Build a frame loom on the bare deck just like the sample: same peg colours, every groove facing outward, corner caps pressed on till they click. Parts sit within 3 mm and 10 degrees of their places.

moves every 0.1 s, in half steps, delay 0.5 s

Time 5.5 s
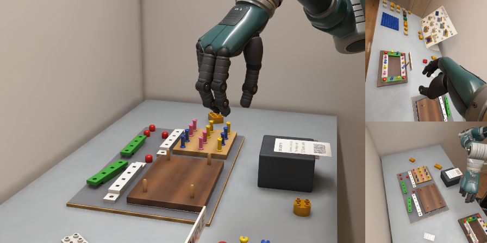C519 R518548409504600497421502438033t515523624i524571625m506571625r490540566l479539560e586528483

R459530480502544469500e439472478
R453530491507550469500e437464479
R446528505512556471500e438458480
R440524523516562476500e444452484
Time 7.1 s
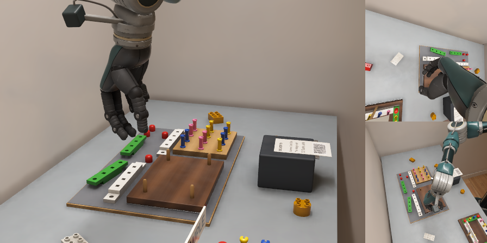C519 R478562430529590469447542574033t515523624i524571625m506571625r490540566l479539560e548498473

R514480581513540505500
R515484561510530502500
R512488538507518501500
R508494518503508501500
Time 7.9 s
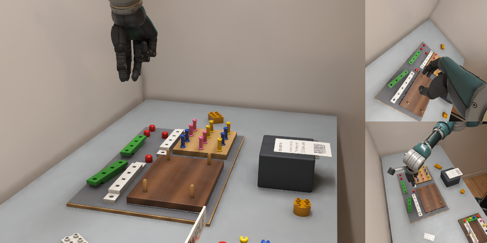C519 R472552477496598480521520596033t515523624i524571625m506571625r490540566l479539560e550484478

hold
hold
R506496500
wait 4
R504506498e494510496
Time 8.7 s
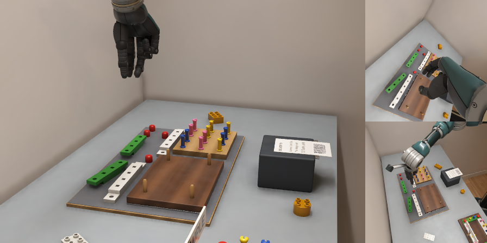C519 R473551479495598481524519595033t515523624i524571625m506571625r490540566l479539560e550483479

R504516498e494522496
R502530499e496536495
R503540501e496544495
R504548500e494546496
R504548500e496548495
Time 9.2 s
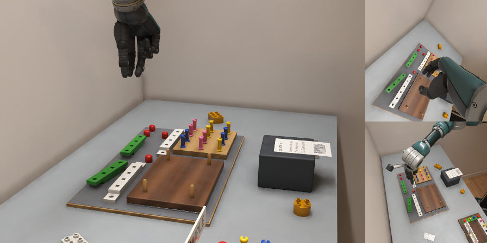C519 R473551479495598481524519595033t515523624i524571625m506571625r490540566l479539560e551483479

R504544498e496548495
R504538498e496544495
R504532498e497540497
R504530500e497540497
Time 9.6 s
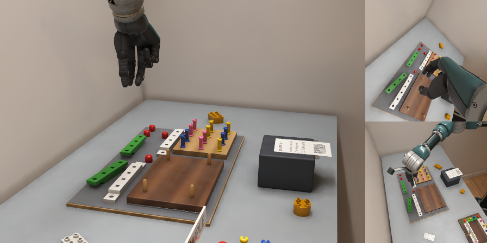C519 R473557479495598481524519595033t515523624i524571625m506571625r490540566l479539560e550488479

R504532500e497542497
R504534500e495542498
R504538498e496546495
R502538499e496546495
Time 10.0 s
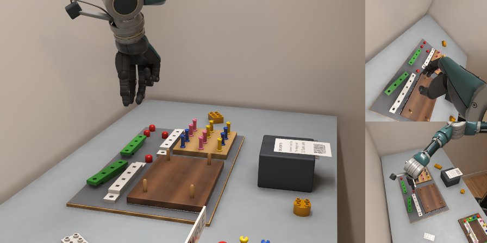C519 R473566479495598481524519595033t515523624i524571625m506571625r490540566l479539560e550497478

R504538500e496544495
R504532498e497540497
R504532498e495540498
R502536499e496544495
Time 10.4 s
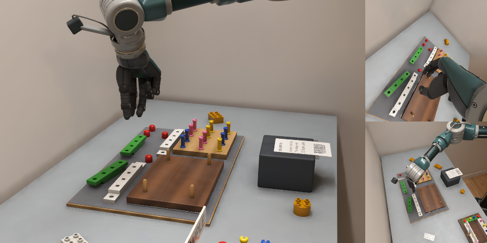C519 R473575479495598481524519595033t515523624i524571625m506571625r490540566l479539560e550506479

R503538501e496546495
R504534500e497542497
R504520500e497536499
R504506498
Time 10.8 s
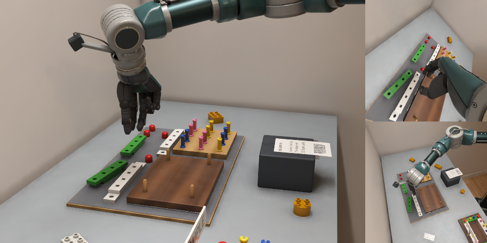C519 R473582479495598481524519595033t515523624i524571625m506571625r490540566l479539560e550514478

hold
hold
hold
hold
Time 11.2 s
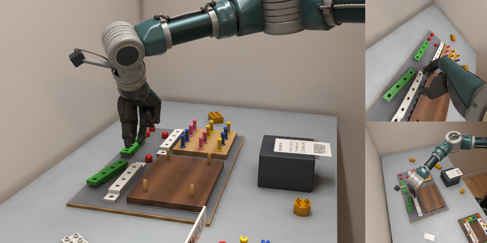C519 R473589479496598481524519595033t515523624i524571625m506571625r490540566l479539560e550520478

R505512502500502500500
R507524506
R508536508502502499500
R505540507502502499500
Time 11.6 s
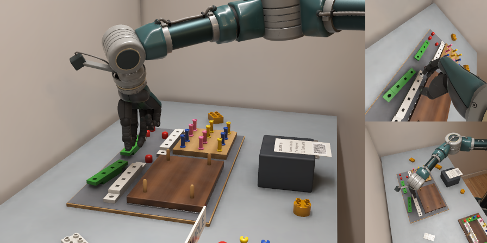C519 R473590479495598481524519595033t515523624i524571625m506571625r490540566l479539560e550522479

R504536498
R500526489
R499512477
R494504464
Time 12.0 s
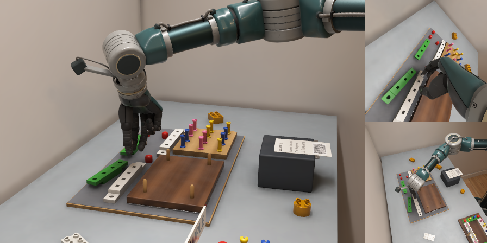C519 R473593480495598481525519595033t515523624i524571625m506571625r490540566l479539560e550522479

R492500456
R490500454
R492500456
R490500456
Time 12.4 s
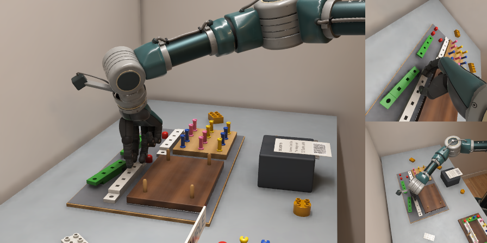C519 R473600479496598482526518595033t515523624i524571625m506571625r490540566l479539560e549525477

R492500460
R494500466
R499498481
R501498493
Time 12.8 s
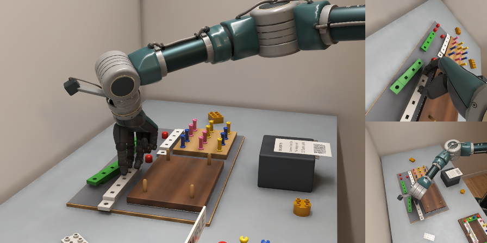C519 R471600471496598482526518595034t515523624i524572625m506572625r490540566l479539560e547529474

Re497498497
hold
hold
hold
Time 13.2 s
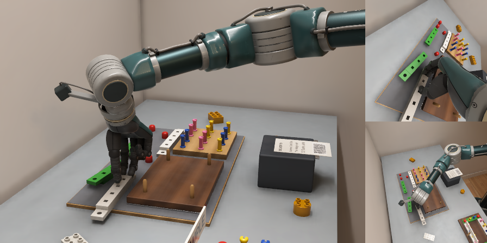C519 R469601463496598482526518595034t515523624i524572625m506572625r490540566l479539560e544532470

hold
R504496500
R505490502
R504480505
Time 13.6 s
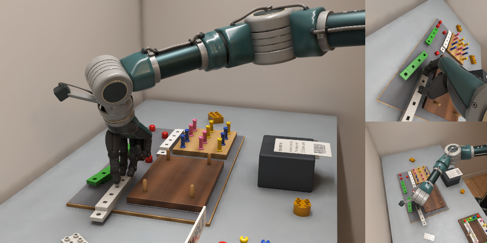C519 R469601463496598482526519595034t515523624i524571625m506572625r490540566l479539560e544532469

R503464503501498502500
R503454497501494502500
R502464488504476505500
R497482477508454508500
R495494467512426508500
R493498457513408510500
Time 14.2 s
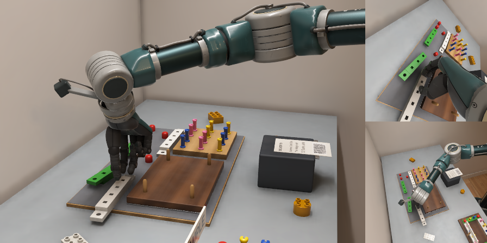C519 R469598464496598482526519595033t515523624i524571625m506572625r490540566l479539560e544531470

R493498453515398509500
R493498451515394509500
R491498452514394507500
R492498454510396504500
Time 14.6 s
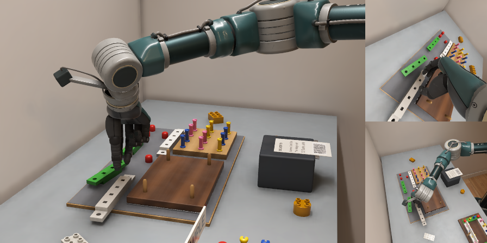C519 R468592461496599485503515599033t515523624i524571625m506572625r490540566l479539560e546528473

R494498459509412501500
R496500469507430501500
R499510481504458500500
R501518491503480501500
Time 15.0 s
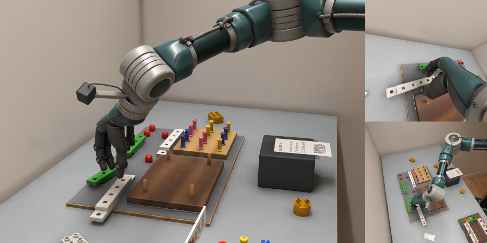C519 R466592451498600494436504576033t515523624i524571625m506572625r490540566l479539560e551522479

R503516497500494500500
R502506499
hold
hold
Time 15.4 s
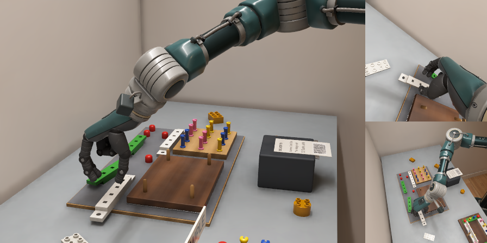C519 R464593444500600500404500529033t515523624i524571625m506572625r490540566l479539560e554517482

hold
hold
R502498499
hold
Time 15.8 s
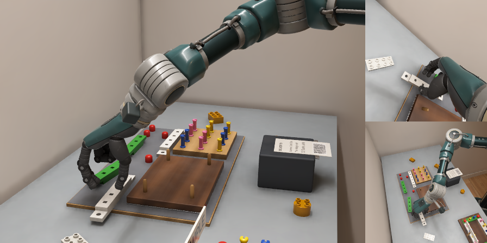C519 R464595444500600500403500524033t515523624i524571625m506572625r490540566l479539560e554518482

R502498499
R502498499
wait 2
R503506497500498500500
R504516494
R505526496
R504530498
R504530500
R504524498
R504514498
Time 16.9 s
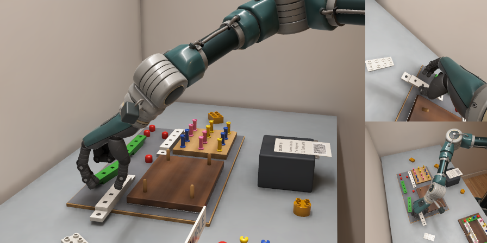C519 R464596443500600500403500524033t515523624i524571625m506572625r490540566l479539560e553518482

hold
hold
hold
Rt500504500i500496500m500496500
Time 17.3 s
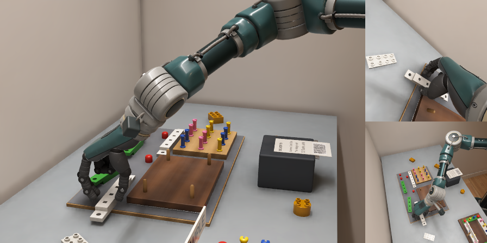C519 R464602443500600500403500523033t515523624i524571625m506572625r490540566l479539560e552521481

hold
Rt500504500i500496500m500496500
Rt500503500i500496500m500496500
Rt500503500i500496500m500496500
Rt500503500i500495500m500496500
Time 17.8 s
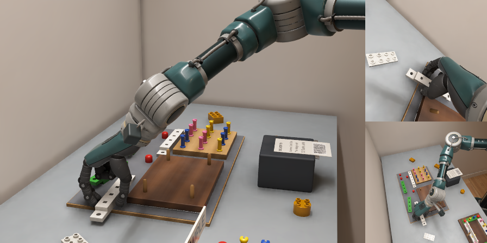C519 R464604443500600500403500523033t515523624i524571625m506571625r490540566l479539560e552522480

Rt500499500i500499500m501500500
Rt501510497i499495498m500496498r500500498l500500499
Rt502522493i498490497m500491496r500500497l501500497
Rt503530488i498486495m499487494r500500497
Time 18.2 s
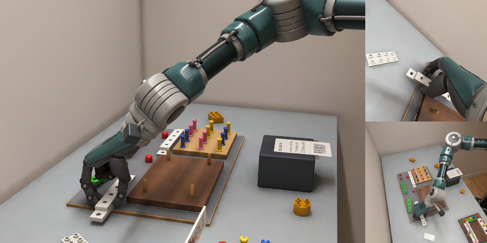C519 R464604443500600500403500523023t515528624i524566625m506566625r490540566l479539560e552521480

R502490499t503528489r500500497l501501497
R502476499t503528489i498485495m499486494r500500497
R504452500r500500497l500500498
R505432502r500500497l500500498
R515430509
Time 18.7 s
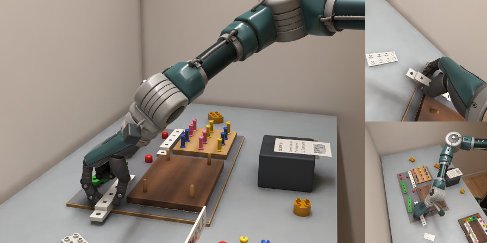C519 R464604443500600500403500523019t515530624i523564625m507564625r490540564l479539558e552521480

R529450523r500501497l500501498
R553474543500502500500e540448529
R574490562e555436533
R580496568500504500500r499501498l500501498
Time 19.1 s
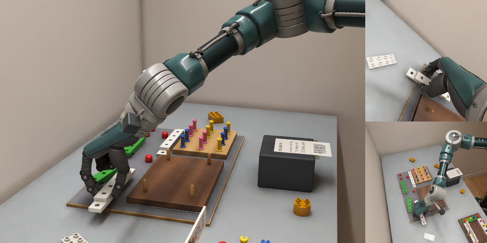C519 R464598443500600500403500523018t515531624i523564625m506564624r490540561l479540555e553520481

R571498561
R549502540
R526512520r500502499
R511514506
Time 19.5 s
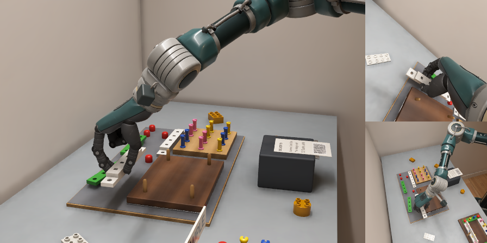C519 R472589449499600500403499524018t515530624i523564625m506564624r490541558l479541553e559510486

R503508501
hold
hold
hold
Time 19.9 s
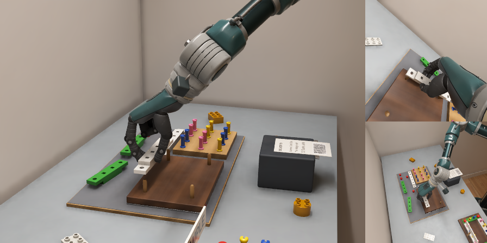C519 R484589460499600500403499526018t515530624i523564625m506564624r490542556l478542551e569499490

R503500497503500501500
R502504495
R504508494503498503500
R503508497
R504508498
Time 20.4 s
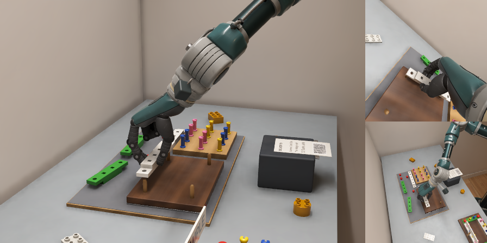C519 R484591460500600500403500526018t515530624i523564625m506564624r490543556l478542551e569498490

R502508499
R503510501
R502510499
R502510499
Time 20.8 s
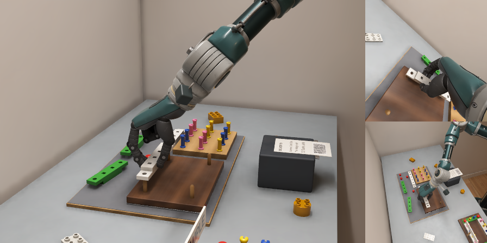C519 R485593460499600502403498525018t515530624i523564625m506564624r490543556l478542551e569499490

R502510499
R502510499
R502510499
R502510499
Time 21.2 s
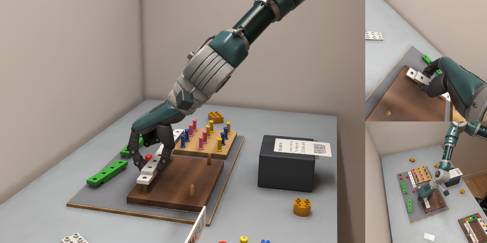C519 R485595460498600502403498525018t515530624i523564625m506564624r490543556l478542551e568500490

R502510499
R502510499
R502510499
hold
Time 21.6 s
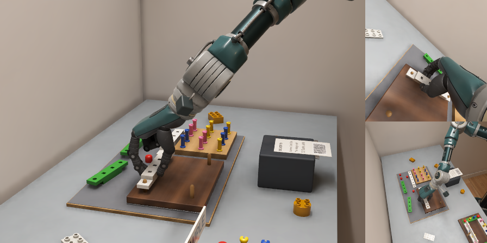C519 R484597460499600502403498525018t515530624i523564625m506564624r490543556l478542551e567501490

hold
Rt501523492i499488496m499489496
Rt500509498i500495499m500496499
Rt500499500i500501500m501500500
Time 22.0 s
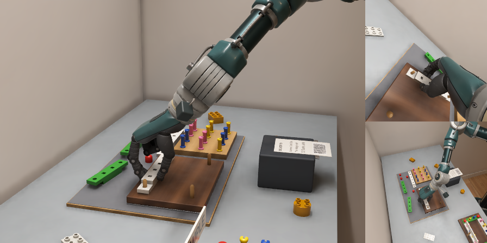C519 R484599460499600502403498525018t515530624i523564625m506563624r490543556l478542551e566502490

Rt500499500m500501500
Rt500499500i499502500m500502500
Rt500498500i500502500m500502500
Rt500495500i500505500m500505500r500499501l500500501
Rt500494500r500498504l500499504
Rt500496500m500504500l500499503
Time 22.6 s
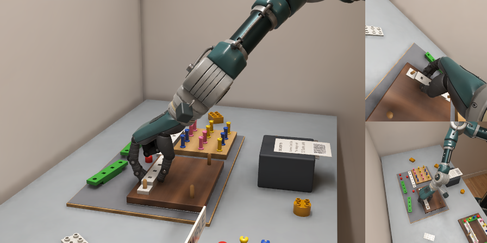C519 R484600460498600502403498525021t515528624i523565625m507565625r490543556l478542551e566503489

Ri500502500r500499506l501498505
Rr500499505l500500503
R502486499r500500504l500500503
R502470499r500500502
R504458505500504500500r500500502
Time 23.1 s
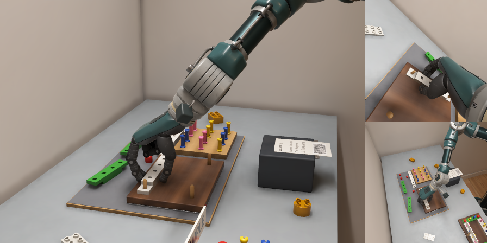C519 R484600460499600502403498525032t515523624i523570625m506570625r490541558l478541553e566503489

R505458511502512499500l501500501
R505472533504532500500
R506488556507554501500r500500501
R508498581510576502500l500499501
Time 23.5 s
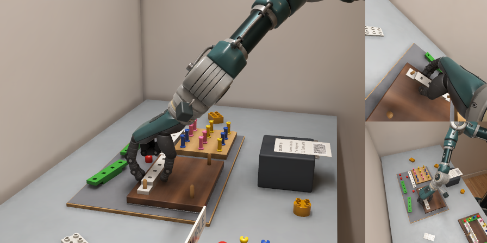C519 R484598460498600502403498525034t515522624i523571625m506571625r490541564l478540557e566502490

R509500594512590502500
R512500601515598505500
R513500603516600506500
R513500603516600508500
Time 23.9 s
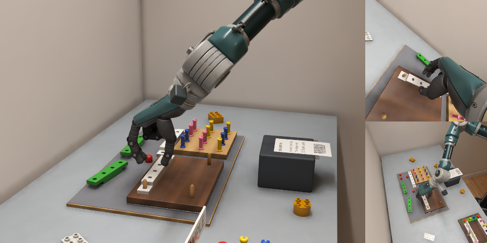C519 R485592465499600504408497539034t515522624i523571625m506571625r490540566l479540558e569499490

R513502603517598510500
R512502590517586510500
R510502572515570509500
R508508546509546507500
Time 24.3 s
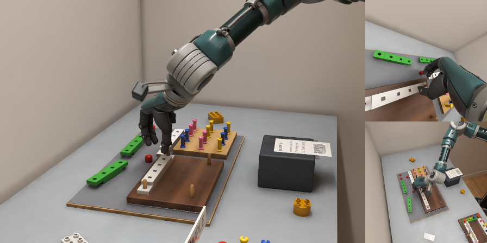C519 R487592484502599512449490586034t515522624i523571625m506571625r490540566l478539559e565503489

R506514524506524504500
R504512509
R503504501503502501500
hold
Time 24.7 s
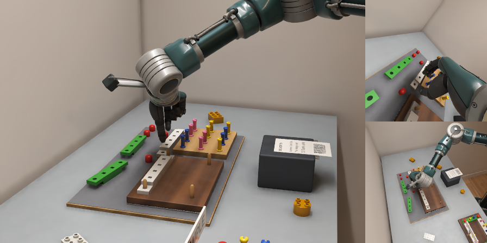C519 R489592504505598520511479597034t515522624i523571625m506571625r490540566l478539559e558512485

hold
R502510499
R503522501
R503530503
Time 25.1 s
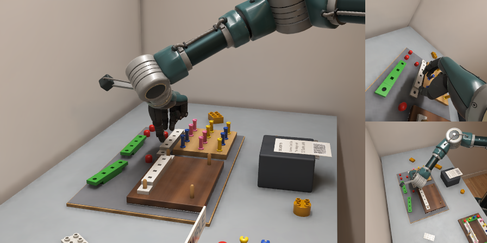C519 R489594509507597523527476593034t515522624i523571625m506571625r490540566l478539559e555517483

R504526505
R507516517
R510504530
R515498541
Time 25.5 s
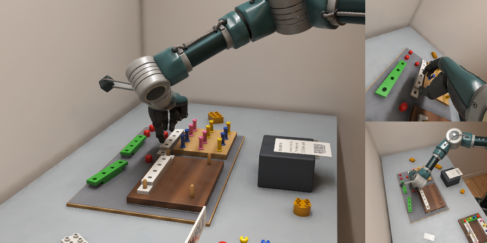C519 R489596509506597523527476593034t515522624i523571625m506571625r490540566l478539559e554518483

R516496543500500500500
R515498541t500501500
R514498540
R514498538
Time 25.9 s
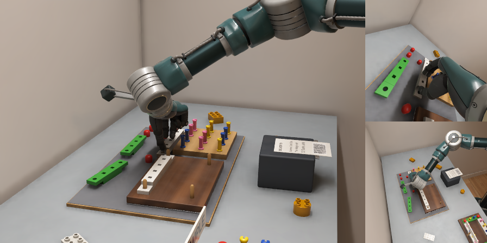C519 R490601511506597523527476593035t515522624i523571625m506571625r490540566l478539559e553520482

R511498532t500502500
R508498518
hold
hold
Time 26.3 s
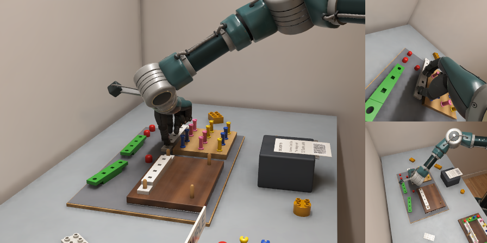C519 R492600520506597523527476593035t515521624i523571625m506571625r490540566l478539559e555518483

hold
hold
hold
R503490497t500499500
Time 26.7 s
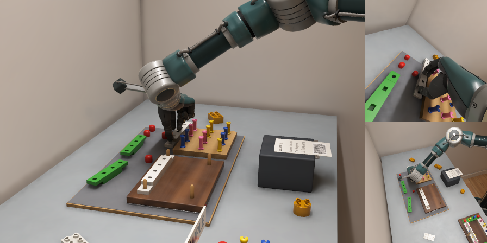C519 R494600526506597523527476593034t515522624i523571625m506571625r490540566l478539559e556516484

R502480495
R501464497500498500500
R502454499497492499500
R506464510494476496500t500501500
R510482524490454491500e534458520
R514496540486430488500
R516498548482412488500
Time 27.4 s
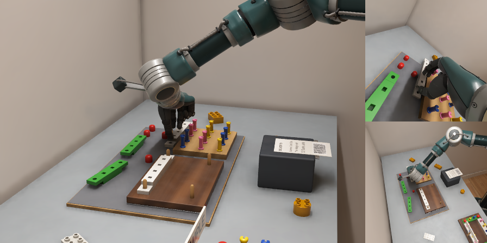C519 R494598525506597523527476593035t515522624i523571625m506571625r490540566l478539559e557514485

R521496550480404489500
R520498548479404491500
R516496539485422495500
R510496528491444499500
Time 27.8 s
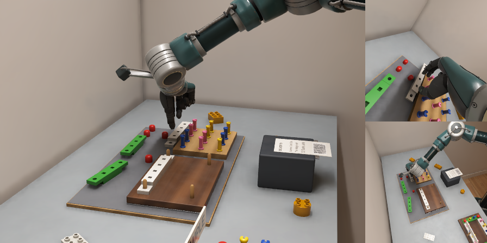C519 R494592528506598521510479597034t515522624i523571625m506571625r490540566l478539559e561507487

R506496519494458500500
R505494517494462500500
R508494518494464500500
R508498518494462500500e551570535
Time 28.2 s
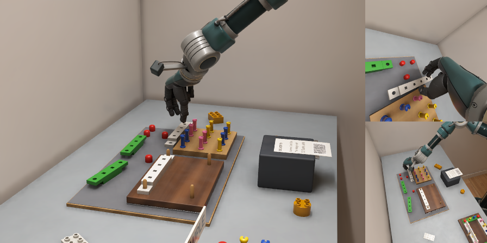C519 R498593537504599510448493585034t515523624i523571625m506571625r490540566l478539559e572495491

R510500518494458500500e543578530
R508500518494454500500e532582519
R508504514496462500500
R505514507498476501500
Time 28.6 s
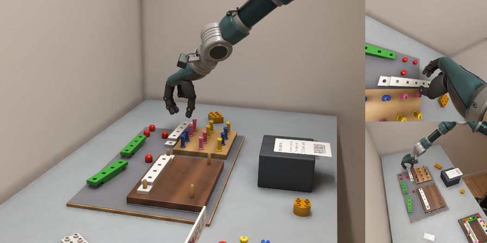C519 R499592543502600506422498563034t515523624i523571625m506571625r490540566l478539559e578496494

R502516499
R500508496500498500500
hold
hold
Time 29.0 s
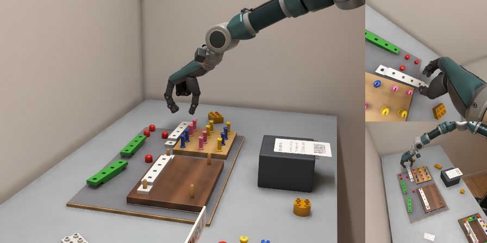C519 R501592547501600501408500539034t515523624i523571625m506571625r490540566l478539559e588509500

hold
hold
hold
R501498493
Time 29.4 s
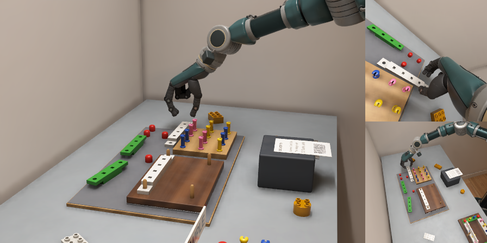C519 R501595548500600500404500529034t515523624i523571625m506571625r490540566l478539559e589516501

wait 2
R503500497
R502508495
R502516495
R502526495
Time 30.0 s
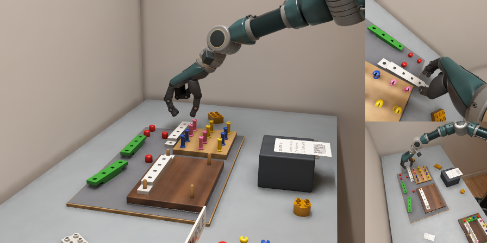C519 R501595548500600500404500529034t515523624i523571625m506571625r490540566l478539559e589516501

R502530495
R500530496
R500524496
R500514496
